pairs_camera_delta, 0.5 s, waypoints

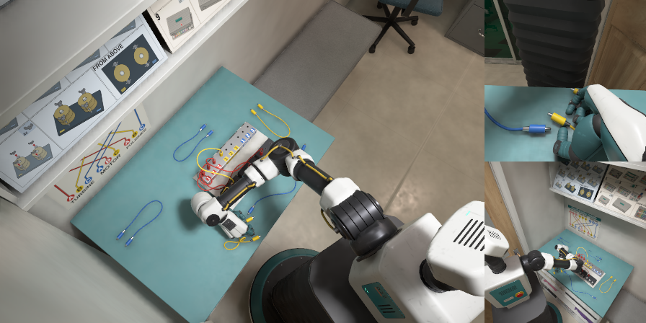R 19 225 1298, 38 6 92, 59 75 -30, 13, tips 17 27 106, 17 67 107, 7 44 74, -10 40 66, -22 39 59. Base. Camera 1272, 5 -41 -91

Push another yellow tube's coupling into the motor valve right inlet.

position x=+0 y=+0 z=+2 rotation rx=-0.5 ry=+0.1 rz=+0.0 grip=-3 thumb thumb_x=+0 thumb_y=+4 thumb_z=+1 index index_x=+0 index_y=-4 index_z=+1 middle middle_x=+0 middle_y=+0 middle_z=+0 ring ring_x=+0 ring_y=+0 ring_z=-1 little little_x=+0 little_y=+0 little_z=-1 | base forward=+0 left=+0 turn_left=+0.0
